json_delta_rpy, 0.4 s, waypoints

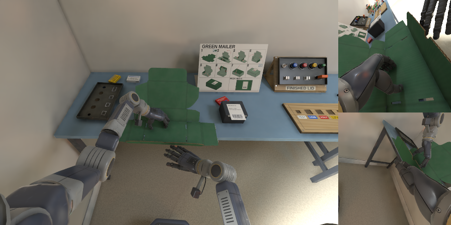R 379 -37 796, 10 13 -99, 60 78 16, 30, tips 56 104 74, 27 143 97, 4 154 102, -21 148 91, -40 123 85. L 596 95 818, 1 -1 -100, -23 97 -1, 59, tips 16 -10 125, 21 -85 126, 4 -84 126, -12 -84 121, -27 -86 109. Base. Camera 106 5 1503, 66 4 -75, 6 -100 0

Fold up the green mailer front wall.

{"right": {"position": {"x": 37.4, "y": -50.1, "z": 75.7}, "rotation": {"roll": -3.5, "pitch": 2.9, "yaw": -9.2}, "index": {"index_x": 0.0, "index_y": 0.1, "index_z": -0.1}, "middle": {"middle_x": 0.0, "middle_y": 0.1, "middle_z": -0.1}, "ring": {"ring_x": 2.8, "ring_y": -3.3, "ring_z": 6.3}}, "left": {"position": {"x": -3.6, "y": 1.3, "z": -14.8}, "rotation": {"roll": 0.5, "pitch": 0.7, "yaw": -0.2}, "grip": 0.45, "thumb": {"thumb_x": 0.1, "thumb_y": -14.4, "thumb_z": -1.6}, "index": {"index_x": 0.2, "index_y": 5.0, "index_z": -1.1}, "middle": {"middle_x": 0.1, "middle_y": 3.5, "middle_z": -0.6}, "ring": {"ring_x": 0.0, "ring_y": 0.2, "ring_z": 0.0}, "little": {"little_x": 0.0, "little_y": -0.1, "little_z": 0.0}}, "base": {"forward": -0.2, "left": 0.0, "turn_left": 0.0}}
